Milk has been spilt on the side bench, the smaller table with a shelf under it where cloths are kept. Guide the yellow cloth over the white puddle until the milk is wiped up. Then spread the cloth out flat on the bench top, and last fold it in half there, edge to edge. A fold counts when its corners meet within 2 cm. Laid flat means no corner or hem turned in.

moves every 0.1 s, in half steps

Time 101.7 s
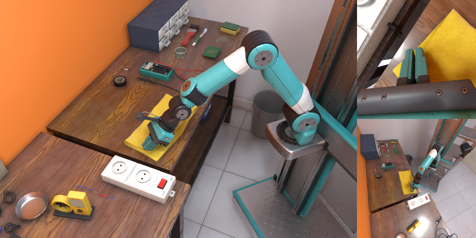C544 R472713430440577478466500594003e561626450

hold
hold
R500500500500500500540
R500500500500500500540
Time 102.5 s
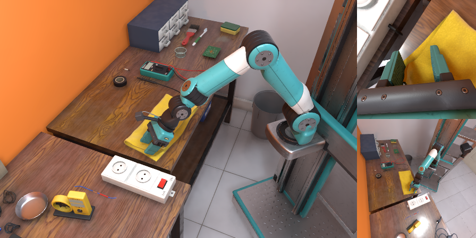C544 R472712430439577479467500594045e562625450

R500464500
R499448503500500500505
R500424513499500503500
R503410526499502503505
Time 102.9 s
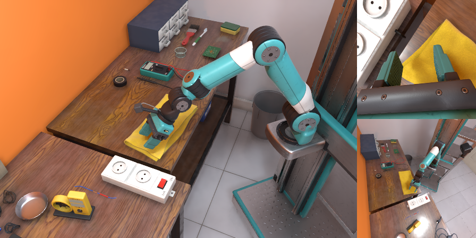C544 R472702431439576479467500594054e567622451

R505404543499504503500
R508406553499506503505
R513408561500506504500
R518406563501506506505
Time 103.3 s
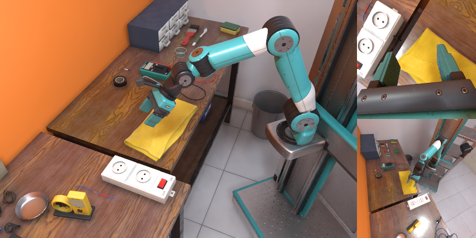C544 R474682441436575481470499595064e578616455

R523408560501504506500
R529410557503504505505
R535412556505506504500
R539414556505506504505
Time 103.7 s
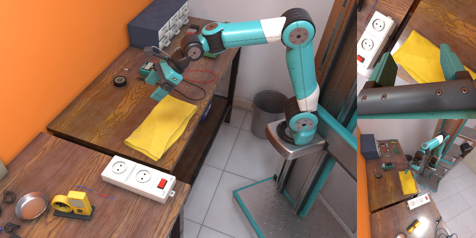C544 R479665452433572483473497596074e589612458

R545414553505506504500
R549416553505506504505
R554416550507506505500
R558418548509506504505
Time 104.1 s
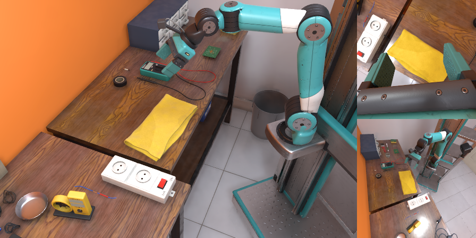C544 R488648463430570489477493597084e602609458

R560426540509506504500
R557434535508506502505
R546450525507504501500
R529470516504502500500
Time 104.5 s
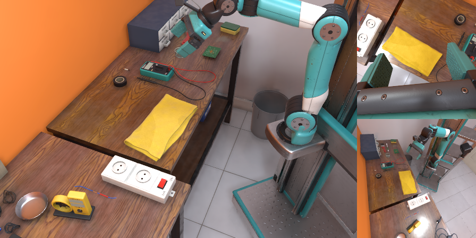C544 R501632472428569497482486597094e612608456

R514486509
hold
hold
hold
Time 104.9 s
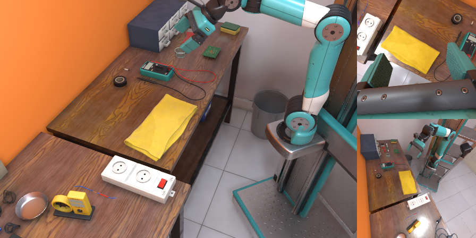C544 R503630473428569497482485597094e613608456

hold
hold
hold
hold
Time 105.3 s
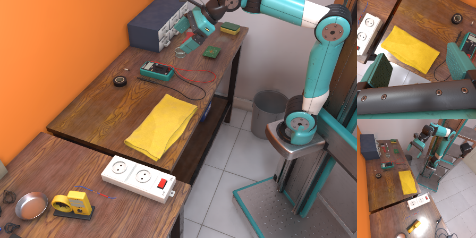C544 R503630473428569497482485597094e613608456

hold
hold
hold
hold
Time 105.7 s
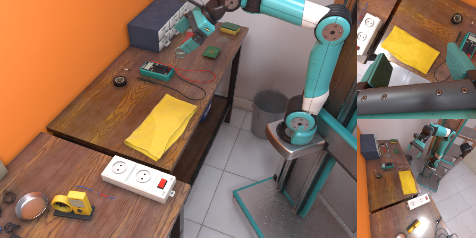C544 R503630473428569497482485597094e613608456

hold
hold
hold
hold
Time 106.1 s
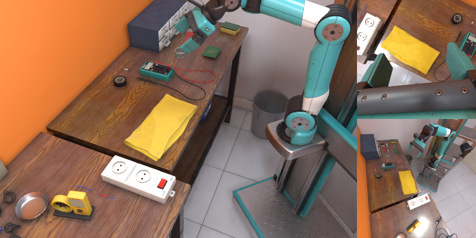C544 R503630473428569497482485597094e613608456

done
